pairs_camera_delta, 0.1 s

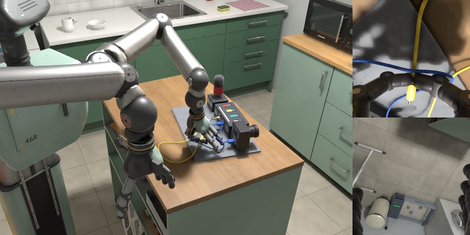R -77 189 852, 0 84 54, 65 -41 64, 126, tips 0 -75 145, 23 74 147, 0 74 147, -23 74 147. L 100 101 1440, 13 73 67, -89 -21 40, 0, tips 0 11 129, 23 -86 141, 0 -6 131, -23 -86 141. Base. Camera 900, 0 -84 -54

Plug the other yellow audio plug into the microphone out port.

R: position x=+0 y=+0 z=+0 rotation rx=+0.0 ry=+0.0 rz=-0.1 | L: position x=+5 y=-12 z=-17 rotation rx=+0.0 ry=-0.1 rz=-0.1 grip=+1 thumb thumb_x=+0 thumb_y=-4 thumb_z=-2 index index_x=+0 index_y=-6 index_z=-4 middle middle_x=+0 middle_y=+6 middle_z=-3 ring ring_x=+0 ring_y=-6 ring_z=-3 | base forward=+0 left=+0 turn_left=+0.0
